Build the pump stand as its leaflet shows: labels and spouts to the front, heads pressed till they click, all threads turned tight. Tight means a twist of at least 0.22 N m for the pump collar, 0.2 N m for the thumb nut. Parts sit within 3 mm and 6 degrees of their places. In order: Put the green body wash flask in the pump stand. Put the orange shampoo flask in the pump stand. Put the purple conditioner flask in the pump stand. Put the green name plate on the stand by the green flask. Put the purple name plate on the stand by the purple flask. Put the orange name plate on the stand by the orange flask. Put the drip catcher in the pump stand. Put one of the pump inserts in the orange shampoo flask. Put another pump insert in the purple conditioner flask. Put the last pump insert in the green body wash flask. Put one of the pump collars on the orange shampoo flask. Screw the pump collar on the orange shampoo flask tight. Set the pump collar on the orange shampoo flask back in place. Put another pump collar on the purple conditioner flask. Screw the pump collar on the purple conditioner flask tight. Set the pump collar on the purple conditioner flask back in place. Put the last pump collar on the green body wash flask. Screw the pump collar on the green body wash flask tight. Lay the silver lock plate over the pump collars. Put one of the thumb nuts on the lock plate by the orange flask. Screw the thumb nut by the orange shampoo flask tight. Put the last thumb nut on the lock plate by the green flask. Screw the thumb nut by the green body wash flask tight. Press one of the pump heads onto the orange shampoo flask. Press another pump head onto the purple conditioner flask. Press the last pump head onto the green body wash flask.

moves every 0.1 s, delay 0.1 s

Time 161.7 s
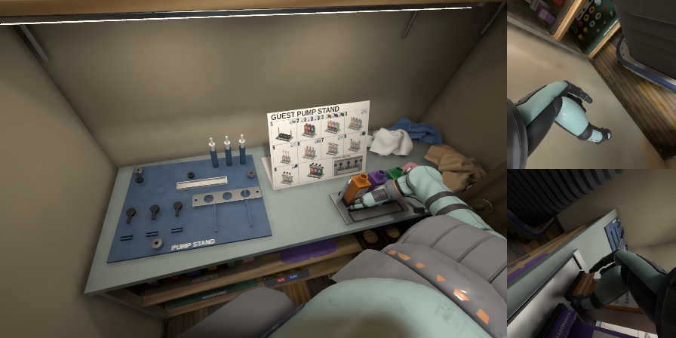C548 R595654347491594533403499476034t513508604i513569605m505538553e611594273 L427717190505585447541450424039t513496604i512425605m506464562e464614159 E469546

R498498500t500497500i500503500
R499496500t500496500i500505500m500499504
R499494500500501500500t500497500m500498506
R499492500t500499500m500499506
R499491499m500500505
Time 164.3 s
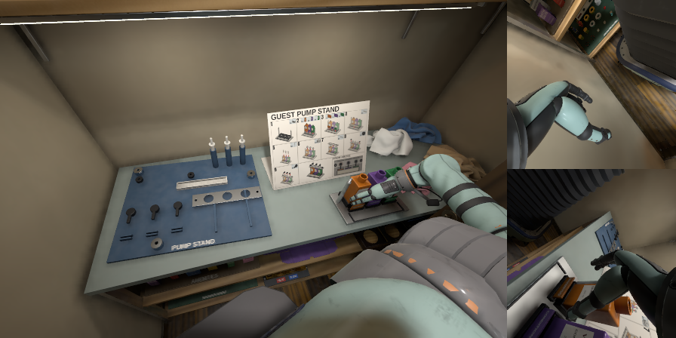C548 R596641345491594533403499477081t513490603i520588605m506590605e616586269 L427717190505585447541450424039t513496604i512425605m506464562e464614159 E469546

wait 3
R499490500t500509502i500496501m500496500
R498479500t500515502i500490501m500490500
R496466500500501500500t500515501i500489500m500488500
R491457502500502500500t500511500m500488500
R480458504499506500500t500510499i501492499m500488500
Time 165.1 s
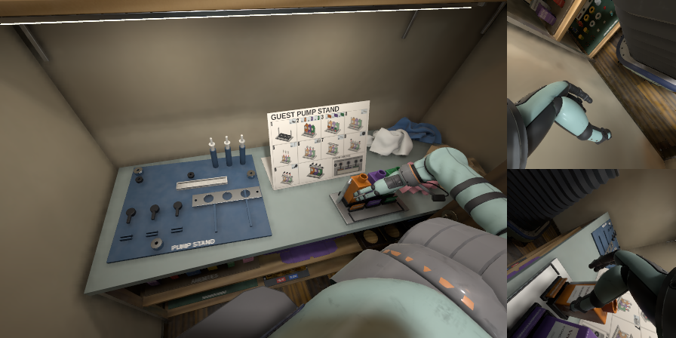C548 R595630345492594533402499478061t513504605i519576606m505579605e620579267 L427717190505585447541450424039t513496604i512425605m506464562e464614159 E469546

R469465506498510500500t500512500i501489500m500488500
R458478509497513500500t500514500i500488500m500488500
R450491510496515500500t500511500i500488500m500488500
R447502510497516500500t500509500i500488500m500488500
R446507511497516501500t500502499i500498499m500498499
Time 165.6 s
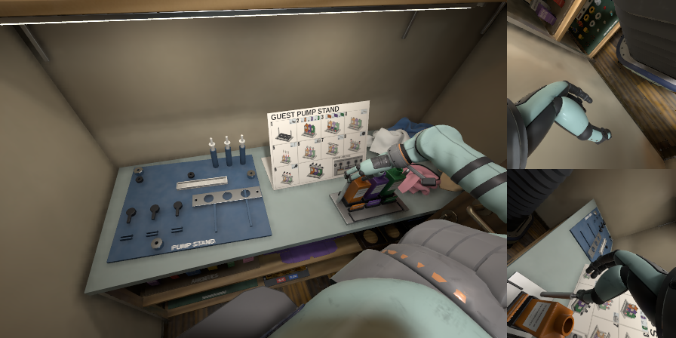C548 R575618349501596529400500500027t513521605i520561605m505560605e621573272 L427717190505585447541450424039t513496604i512425605m506464562e464614159 E469546

R447509511497516502500t500499500i500498500m500499500
R447510510497517501500t500499500i500499500m500499500e491506529
R447510510497517501500t500504500i500496500m500496500e487510532
R446509510498516502500t500501500i500498500m500498500e482515535
R446510510498516502500t500502500e477522534
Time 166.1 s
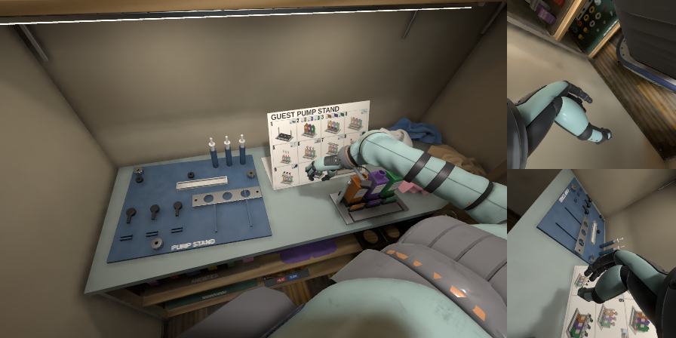C548 R547624354507597521405500531019t513524604i520555605m505555605e615577289 L427717190505585447541450424039t513496604i512425605m506464562e464614159 E469546

R447510511497517502500t500506498i499497499m500497499e470531533
R447509511497517502500t500501500i500499500m500499500e464535530
R447510511498516502500t500504499i500498499m500498499e458537527
R447510510498516502500t500505499i500497499m500498499e453537523
R447510510498517503500t500498501i500500501m500500501
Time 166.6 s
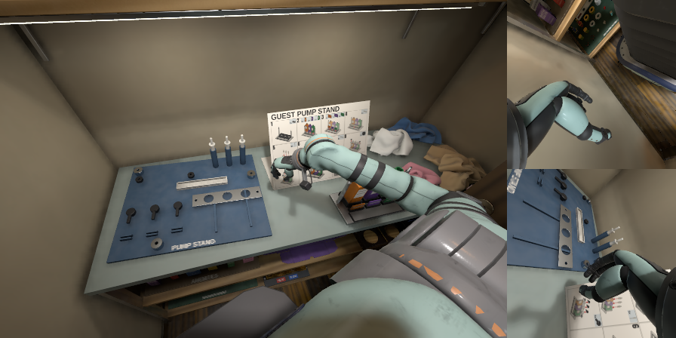C548 R520631360510599513419500559013t513528604i520553604m505553604e594595305 L427717190505585447541450424039t513496604i512425605m506464562e464614158 E469546

R446509510498516503500t500499500i500501500m500500501
R446509510498516502500t500496501i500502501m500501501
R447510510499517502500
R448510509499517503500
R448510509499516503500
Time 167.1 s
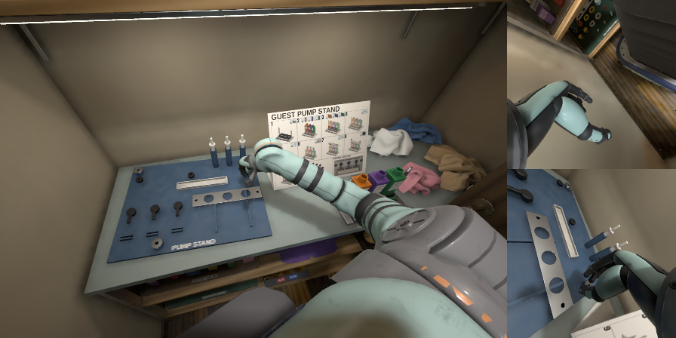C548 R492637365508600505442500581015t513526604i520554605m505553605e564608312 L428717190505585447541450424039t513496604i512425605m506464562e465614158 E469546

R447510509499516503500
R447510509499516503500
R449510509500516503500
R453509508500515503500
R459507507500513503500
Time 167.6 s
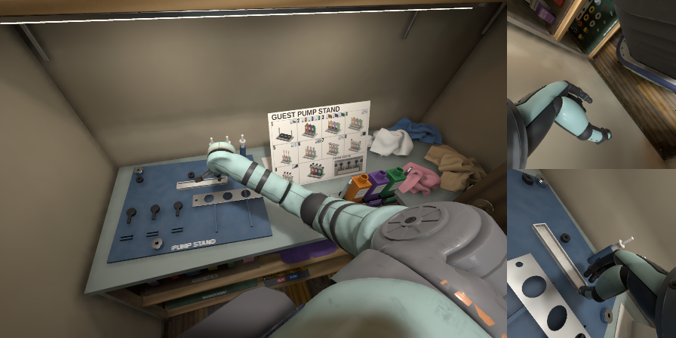C548 R464643370504600500469501595016t513525604i520554606m505553605e533607314 L428717190505585447541450424039t513496604i512425605m506464562e465614158 E469546

R470505505501510502500
R480503502501506502500
R489501501501503501500
R496499501
R499499500500501501500
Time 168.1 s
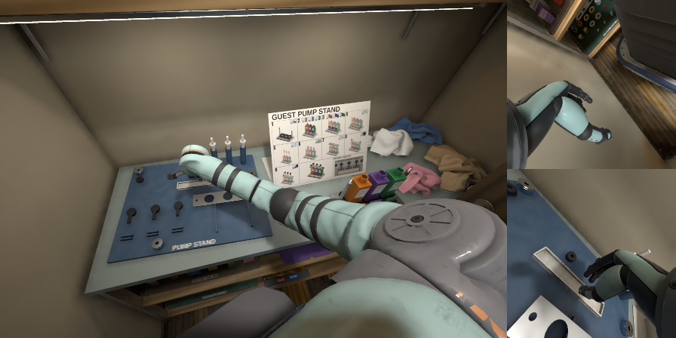C548 R452646372501600500482500598016t513525604i520554606m505553605e522603314 L428718190505585447541450424039t513496604i512425605m506464562e465614158 E469546

hold
R500499499500500500500
hold
R500499499
R501506499
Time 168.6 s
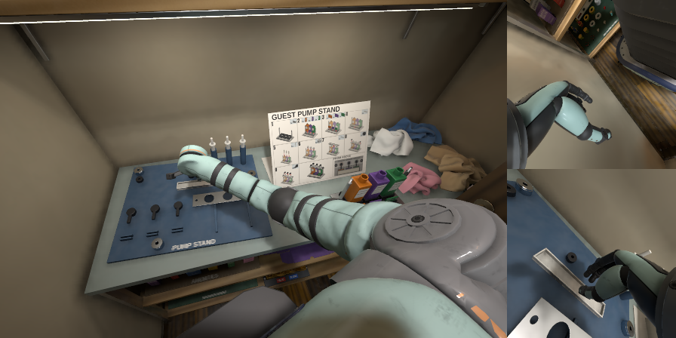C548 R451646372500600500482500598016t513525604i520554606m505553605e521603314 L428717190505585447541450424039t513496604i512425605m506464562e465614158 E469546

R501514498
R502519498
R502521499
R501518500
R501513500
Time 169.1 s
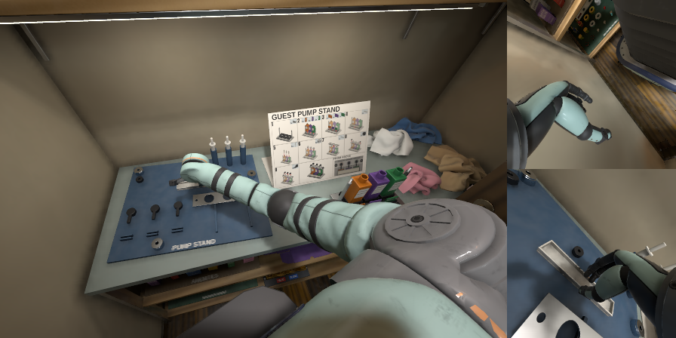C548 R451655372501600500482500598016t513525604i520554606m505553605e520604312 L428717190505585447541450424039t513496604i512425605m506464562e465614158 E469546

R501507499
R501503499
hold
hold
R500499500m500501500
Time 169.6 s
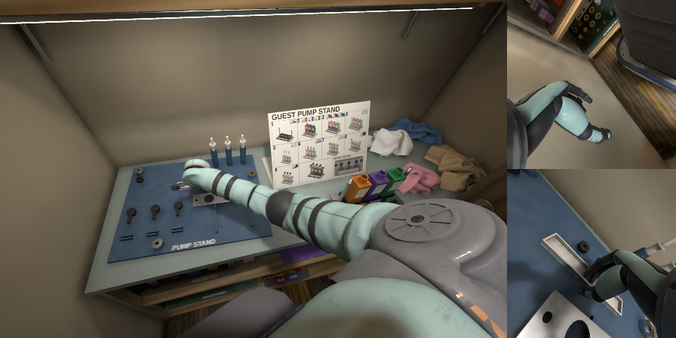C548 R451659372500600500482500598016t513525604i520554606m505553605e520604312 L428717190505585447541450424039t513496604i512425605m506464562e465614159 E469546

hold
Rt500505500i500494500m500495500
Rm500496500
Ri500494500m500495500
Rt500504500i500494499m500495500
Rt500504500i500494499m500495500
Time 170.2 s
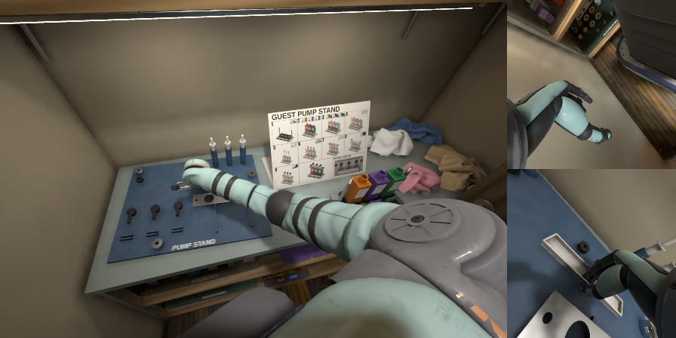C548 R451659372500600500482500598004t513530604i520547606m505547605e520604312 L428717190505585447541450424039t513496604i512425605m506464562e465614158 E469546

Rt500504500i500494500m500495500
Rt500502500i499500500m500499500
Rt500504499i499499499m500498499
Rt501508497i499497498m499497498
hold
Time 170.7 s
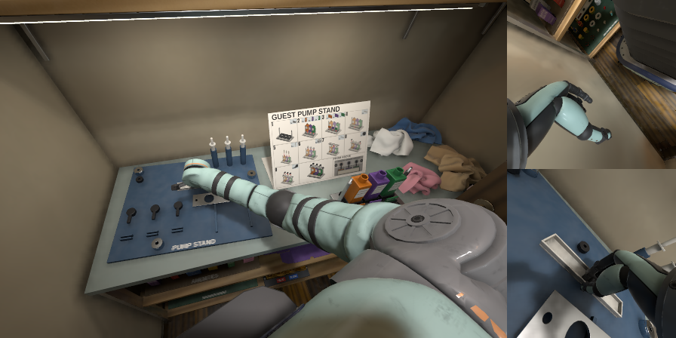C548 R451659372500600500482500598000t513533604i520545605m505545605e520604312 L428717190505585447541450424039t513496604i512425605m506464562e465614158 E469546

Rt501509497i499495499m500495498
Rm500495498
R501497500t500508497
R501493500i499496498
R501486499
R501479499e504499504
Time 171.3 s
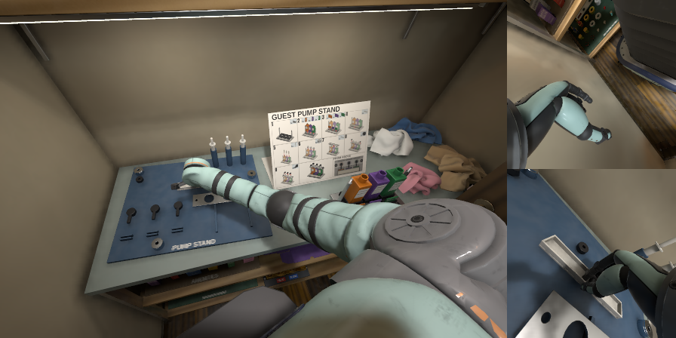C548 R452656372500600500482500598000t513533604i520544605m505544605e521604312 L428717190505585447541450424039t513496604i512425605m506464562e465614158 E469546

R500477500
R500481500
R501486500
R501491500
hold
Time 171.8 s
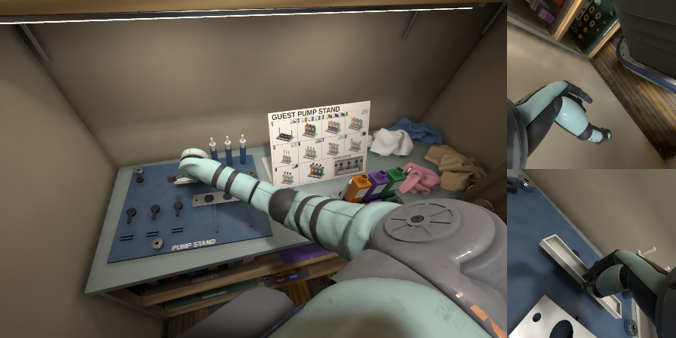C548 R452648372500600500482500598000t513533604i520544605m505544605e522604313 L428717190505585447541450424039t513496604i512425605m506464562e465614158 E469546

hold
R500498499
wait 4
R502499499
hold
hold
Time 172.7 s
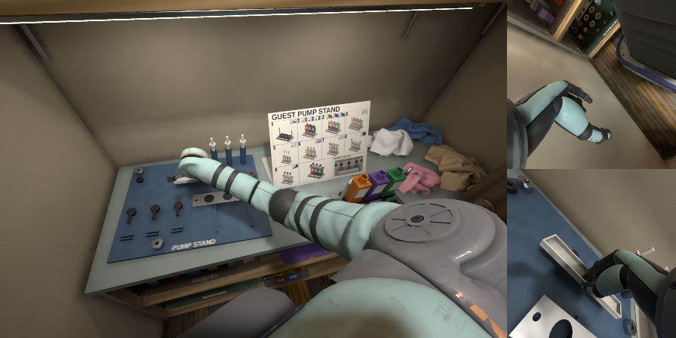C548 R452648371500600500482500598000t513533604i520544605m505544605e522604313 L428717190505585447541450424039t513496604i512425605m506464562e465614158 E469546

R501498500
hold
R501497499
R503489499
R508481498
R521479496
R535481494501499500500
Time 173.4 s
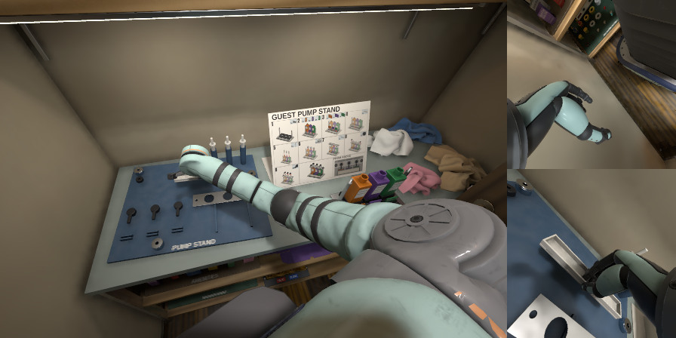C548 R454643371500600500482500598000t513533604i520544605m505544605e526606313 L428718190505585447541450424039t513496604i512425605m506464562e465614158 E469546

R546484491
R552486490e544516491
R554487490501500500500
R554487490501499500500
R554487490
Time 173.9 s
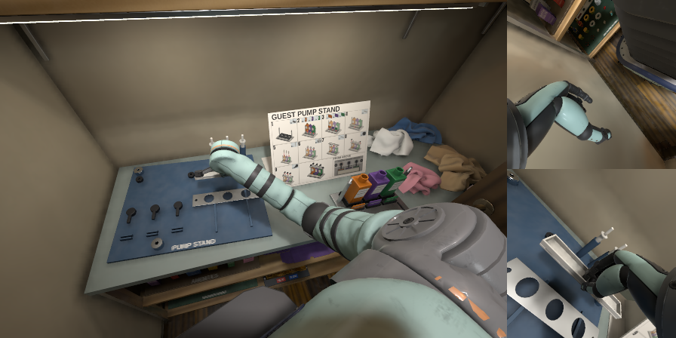C548 R480635366499600503481497598000t513533604i520544605m505544605e549614307 L428717190505585447541450424039t513496604i512425605m506464562e465613158 E469546

R554487490500499499500
R554487490501500499500
R554487490501500499500e545497485
R553487490
R554488490500499500500
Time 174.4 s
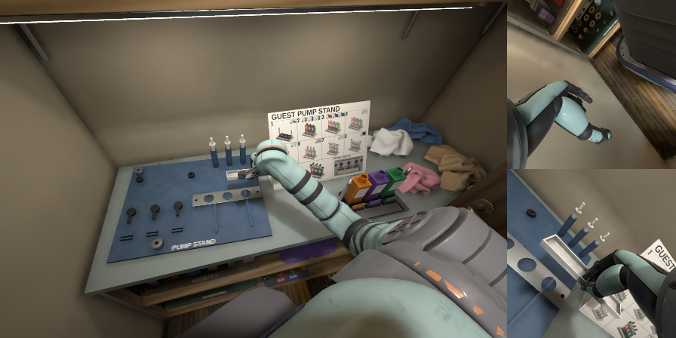C548 R509628361499600505480495598000t513533604i520544605m505544605e574615298 L428717190505585447541450424039t513496604i512425605m506464562e465613158 E469546

R554488491
R553487490501499500500
R553487490
R553487491
R553487491500499499500
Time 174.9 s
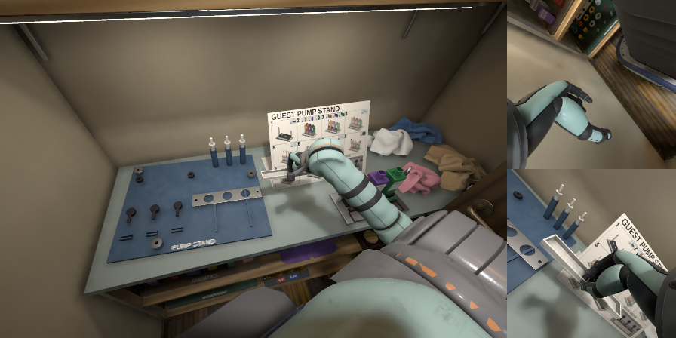C548 R539621356498600506478494597000t513533604i520544605m505544605e597606283 L427717190505585447541450424039t513496604i512425605m506464562e464613158 E469546

R552487491501499499500
R552487490
R552487490501500500500e519484463
R552487491e514486465
R552487491501500499500e512486468
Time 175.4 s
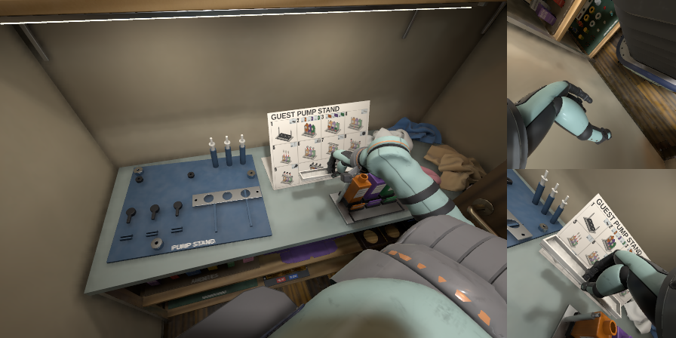C548 R568615351498600508477492597000t513533604i520544605m505544605e610596264 L427717190505585447541450424039t513496604i512425605m506464562e464614159 E469546

R551487491501499499500e509486471
R552487491e507487474
R552489491501500500500
R551493491501500500500
R548504492
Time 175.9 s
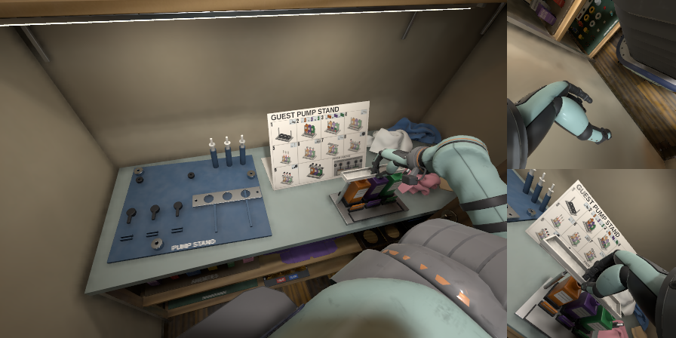C548 R597609346497599510475490596000t513533604i520544605m505544605e614590250 L427718190505585447541450424039t513496604i512425605m506464562e464614159 E469546

R543517493501500499500
R531533495t501508498e486520494
R518545497e481527498
R506552499e478529500
R500553500e476528502
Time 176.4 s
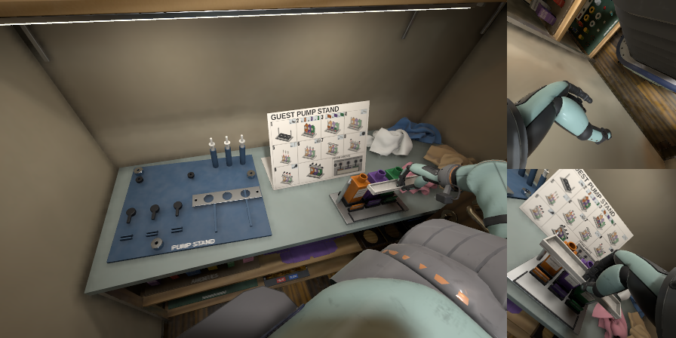C548 R615625342497599511475489596000t513533605i520544605m505544605e606600247 L427717190505585447541450424039t513496604i512425605m506464562e464614159 E469546

R498550500e477525504
R498544500e480520505
R498532501
R498520501
R498511500
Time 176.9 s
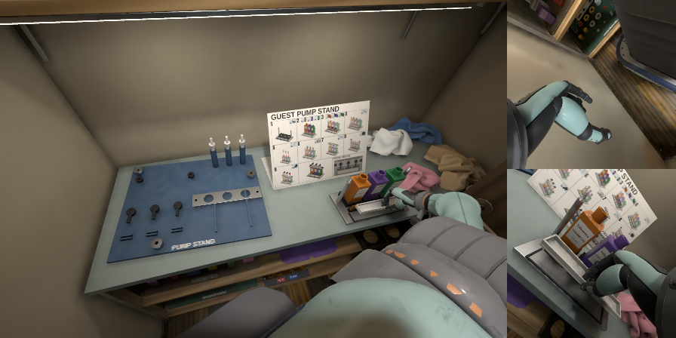C548 R615649342497599511475489596000t513533605i520544605m505544605e597609249 L427717190505585447541450424039t513496604i512425605m506464562e464614159 E469546

R498505500
hold
hold
hold
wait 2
R498498501500499500500
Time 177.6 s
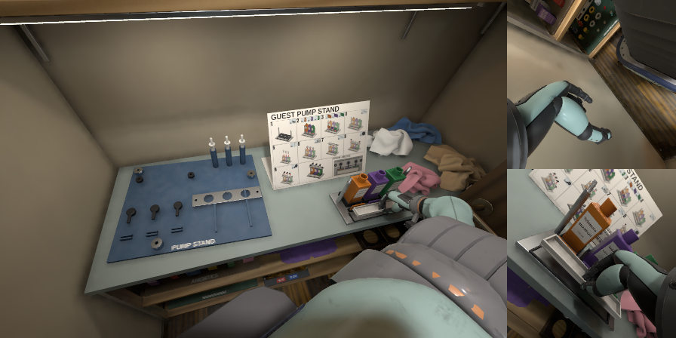C548 R615651342498599511475489596000t513533605i520544605m505544605e596610249 L427717190505585447541450424039t513496604i512425605m506464562e464614159 E469546

hold
R498498501
hold
hold
R499503499
R499507499501500499500
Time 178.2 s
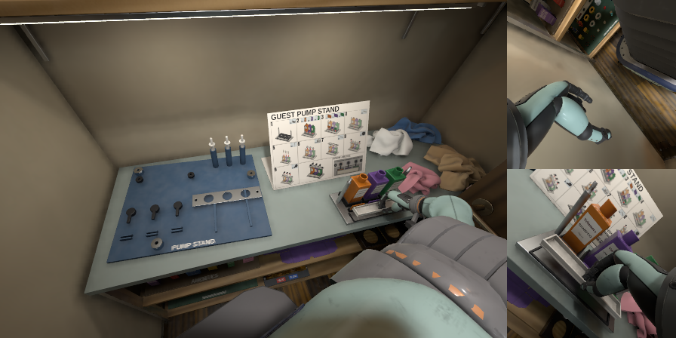C548 R615652342497599511474489596000t513533605i520544605m505544605e596610250 L427717190505585447541450424039t513496604i512425605m506464562e464614159 E469546

R499508499
R498508500
R498509500
R499509500
hold
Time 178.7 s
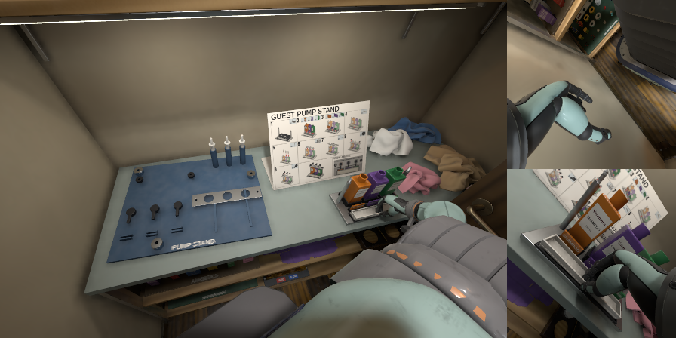C548 R615658342498599512474488596000t513533605i520544605m505544605e594612250 L427717190505585447541450424039t513496604i512425605m506464562e464614159 E469546

hold
hold
Rt501506498i499497499
Rt500502499i500499499m500499499
R499499501500499500500t500499500i500501500m500501500
Rt500499500i500501500m500502500
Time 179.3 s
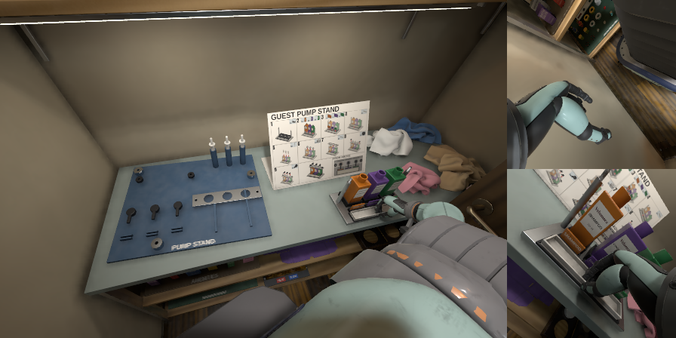C548 R615658342498599512474488596001t513532605i520545605m506545606e594612250 L427717190505585447541450424039t513496604i512425605m506464562e464614159 E469546

R499499500t500498500i500502500m500502500
R499498500t500497500i500502500m500502500
R499490500t500494500i500505500m500506500
R499479500m500505500
R499466500t500498500e511490495
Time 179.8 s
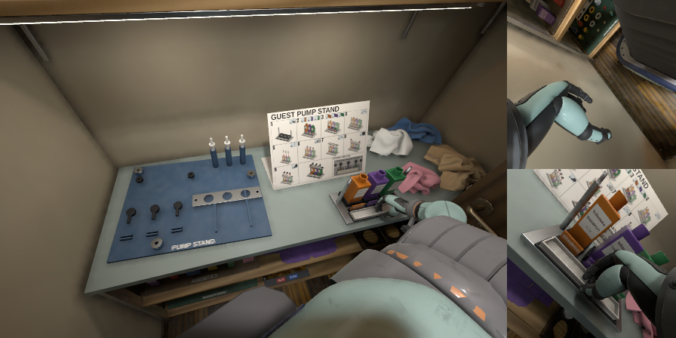C548 R615654342498599512474488596011t513527605i520550605m506551606e596610249 L427717190505585447541450424039t513496604i512425605m506464562e464614159 E469546

R499455500e516486495
R498448501e520481495
R495446502e522477497
R489447505e521477501
R480451508e520478505
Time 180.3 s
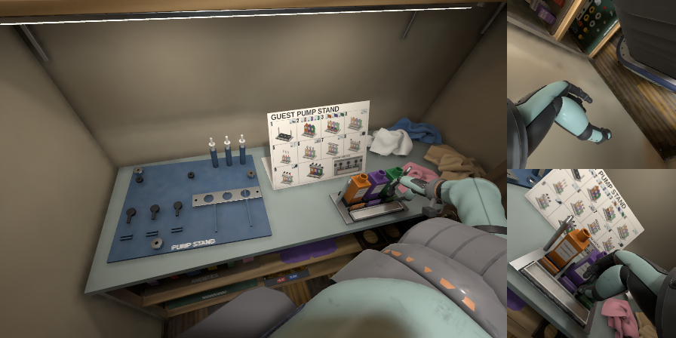C548 R613627343498599512474488596012t513527605i520551605m506552606e606600248 L427717190505585447541450424039t513496604i512425605m506464562e464614159 E469546

R469459512499500500500e516483510
R460468516
R453479518499500501500
R450488519499501501500
R449492520499501500500e500502532
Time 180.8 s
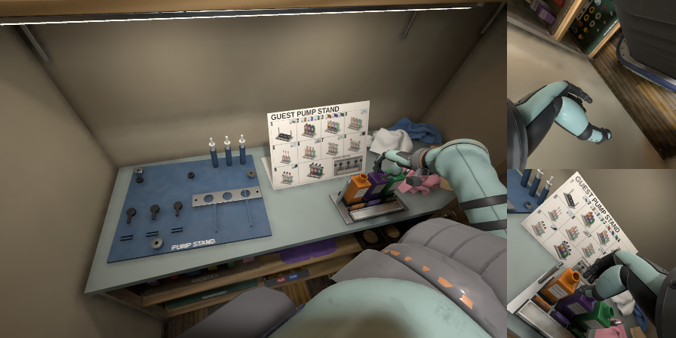C548 R592612351499600510475490596012t513527605i520551605m506552606e612593258 L427717190505585447541450424039t513496604i512425605m506464562e464614159 E469546

R448493520499501500500e498503536
R448493520e497499540
R449494520499500500500e495498542
R449494520499501500500e491498545
R448493520499501501500e487497547
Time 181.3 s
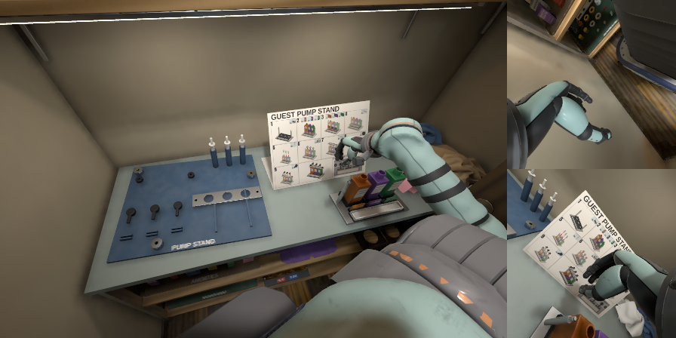C548 R564610362500600508477493597012t513527605i520551605m506552606e610593280 L427717190505585447541450424039t513496604i512425605m506464562e464614159 E469546

R448493520e483497547
R449494520499500500500e478497547
R448494519499501500500e473498547
R448493519e468499544
R448493520499500501500e463501541
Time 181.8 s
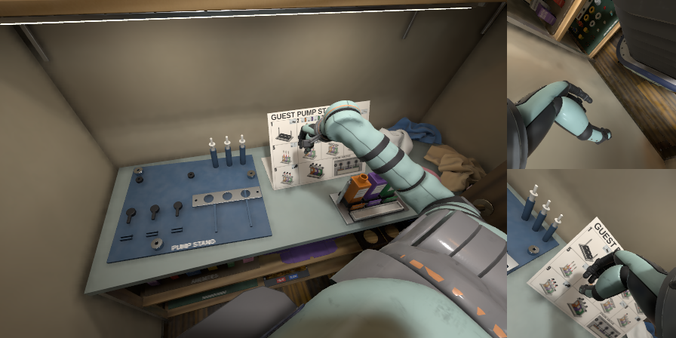C548 R536607373500600506478494597012t513527605i520551605m506552606e597591306 L427717190505585447541450424039t513496604i512425605m506464562e464614158 E469546

R448493520499500501500e458501538
R448494519499501501500e455502534
R448494519
R448494519499500500500
R448494519499500500500
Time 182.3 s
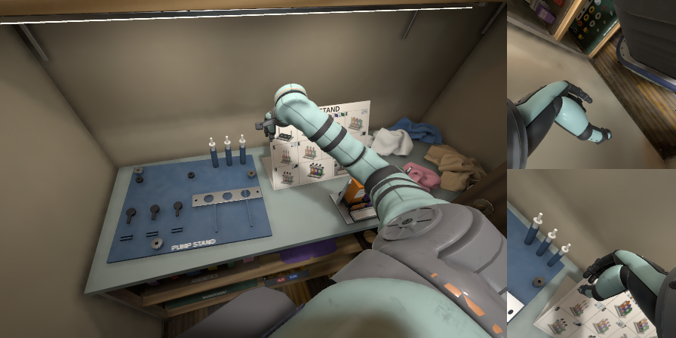C548 R509604384501600504480497598012t513527605i520551605m506552606e572590325 L427717190505585447541450424039t513496604i512425605m506464562e465614158 E469546

R448494518499500501500
R448494518499501501500
R448494518
R448495518500500501500
R449498518499500501500
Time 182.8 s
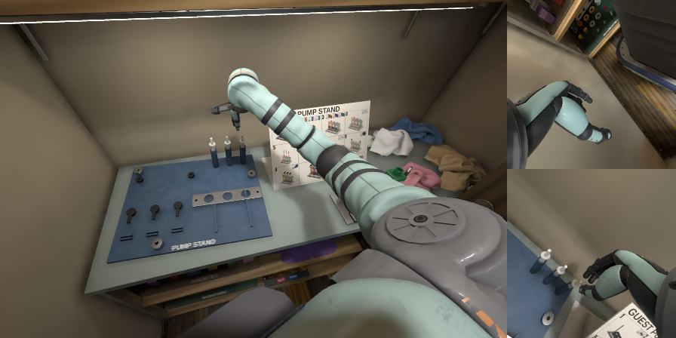C548 R481601394500600501482499598012t513527605i520551605m506552606e544584333 L428717190505585447541450424039t513496604i512425605m506464562e465614158 E469546

R450503518
R457512515500500501500
R466519511
R480520505
R493517501
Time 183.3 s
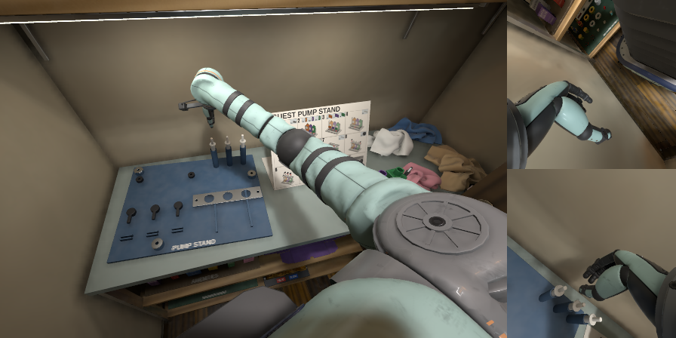C548 R461608402501600500482500598012t513527605i520551605m506552606e524576333 L428717190505585447541450424039t513496604i512425605m506464562e465614158 E469546

R499511499500500501500
R500506499
hold
R500500499
hold
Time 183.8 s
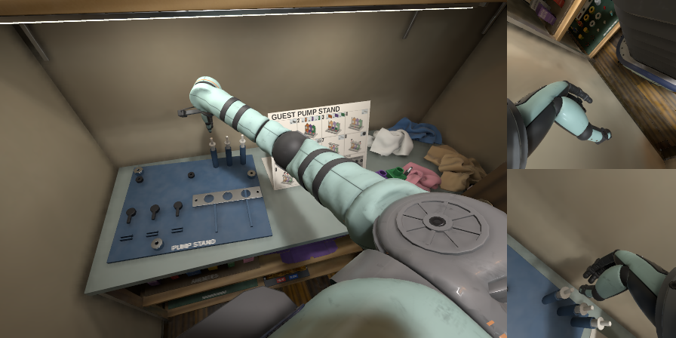C548 R461612402500600500483500598012t513527605i520551605m506552606e523577333 L428717190505585447541450424039t513496604i512425605m506464562e465614158 E469546

hold
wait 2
R502498498
R502498497
R502498498
hold
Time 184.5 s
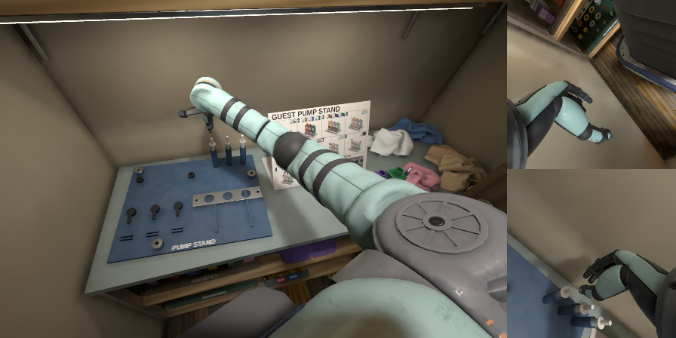C548 R461612402500600500482500598012t513527605i520551605m506552606e524577333 L428717190505585447541450424039t513496604i512425605m506464562e465614158 E469546

hold
R500506498t500499500i500501500m500501500
R500514497t500494500i500506500m500506500
R501519496
R501520497500500499500
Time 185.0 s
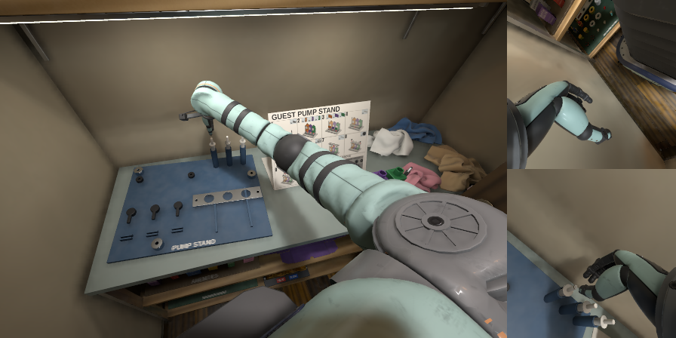C548 R461617401500600500482500598018t513524605i520555605m506555606e524580332 L428717190505585447541450424039t513496604i512425605m506464562e465614158 E469546

R501517498
R501512499
R501507499
R500503499
hold
